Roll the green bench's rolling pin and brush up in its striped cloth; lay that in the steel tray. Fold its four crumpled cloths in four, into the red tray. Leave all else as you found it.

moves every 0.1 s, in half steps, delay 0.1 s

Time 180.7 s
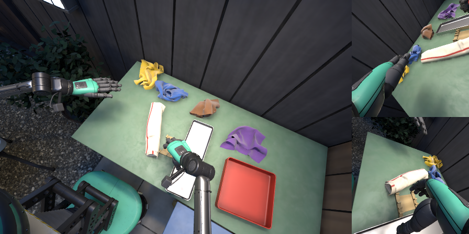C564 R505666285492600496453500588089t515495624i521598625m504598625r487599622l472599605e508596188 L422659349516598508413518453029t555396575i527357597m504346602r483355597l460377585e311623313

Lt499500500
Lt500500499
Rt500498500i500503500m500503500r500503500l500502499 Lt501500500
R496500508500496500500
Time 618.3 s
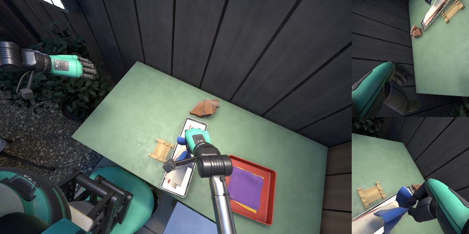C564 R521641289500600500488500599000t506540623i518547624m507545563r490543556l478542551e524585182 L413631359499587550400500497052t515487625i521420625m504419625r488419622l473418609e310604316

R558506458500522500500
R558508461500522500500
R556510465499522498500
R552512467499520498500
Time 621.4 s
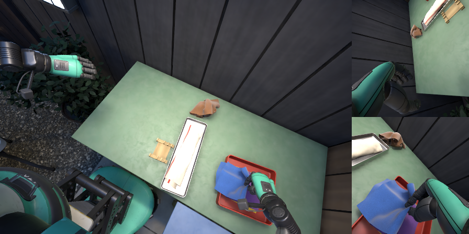C564 R581669259500600500524500597000t506540623i518547624m507545563r490543556l478542551e523588180 L413631359499587550400500497052t515487625i521420625m504419625r488419622l473418609e310604316

R530518487500504500500
R533522488500504500500
R534524486500504500500
R533524488500504500500
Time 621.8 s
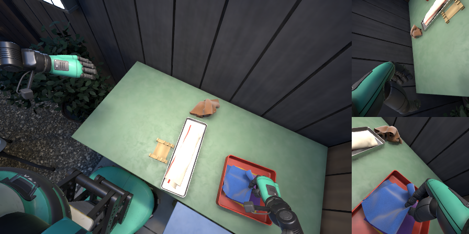C564 R587673257499600500527500596000t506540623i518547624m507545563r490543556l478542551e525589184 L413631359499587550400500497052t515487625i521420625m504419625r488419622l473418609e310604316

R533524485500506500500
R533524485500506500500
R532526486501506497500
R530526487501506497500
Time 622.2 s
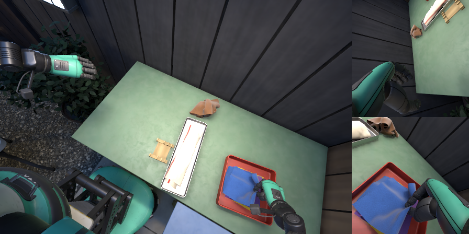C564 R594678254499600500530500595000t506540623i518547624m507545563r490543556l478542551e527592189 L413631359499587550400500497052t515487625i521420625m504419625r488419622l473418609e310604316

R528524488500506500500
R525520490500506500500
R520516494
R514510495499504498500
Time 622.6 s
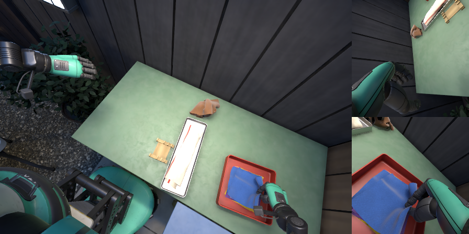C564 R600683251499600500534500594000t506540623i518547624m507545563r490543556l478542551e528596194 L413631359499587550400500497052t515487625i521420625m504419625r488419622l473418609e310604316

R506506498
hold
hold
hold
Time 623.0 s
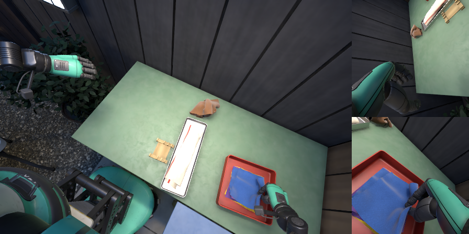C564 R601684251500600500535500594000t506540623i518547624m507545563r490543556l478542551e529597196 L413631359499587550400500497052t515487625i521420625m504419625r488419622l473418609e310604316

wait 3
R503498498t510514496i502487494
R505498497t510501500i500502500m500499504r500499503l500500502
R509498496t509483502i497523503m500499509r500499504l501497504
R514498495t509473502i497529502m500501508r500498508l500498506
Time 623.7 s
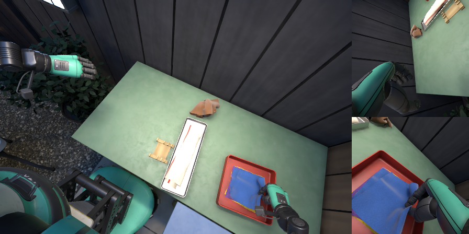C564 R602684251500600500536500593000t506540623i518548624m507544564r490542556l478542551e529597196 L413631359499587550400500497052t515487625i521420625m504419625r488419622l473418609e310604316

R515498494500502500500t506475501i498525500m500500506r500499505l500499504
R514498493t501487499i499515498m500500502r500500502l500500502
R511498495t500496499m500500502r500500502l501500502
R508498497i500503500m500500502
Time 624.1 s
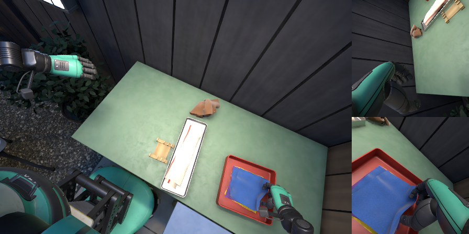C564 R605684249500600500536500593032t515514625i515577626m507544573r490541563l478540557e529599199 L413631359499587550400500497052t515487625i521420625m504419625r488419622l473418609e310604316

Rr500500502
Rr500500502l500500501
Rl500500501
hold
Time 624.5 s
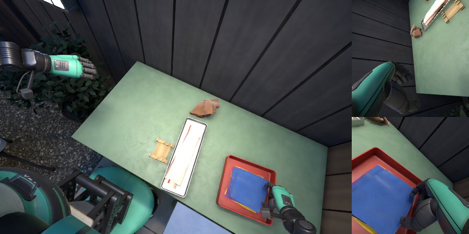C564 R606684249500600500536500593034t515513624i515580626m507544574r490541566l479539559e529599200 L413631359499587550400500497052t515487625i521420625m504419625r488419622l473418609e310604316

hold
R502492499
R502482499
R502470499502502499500
R502462499
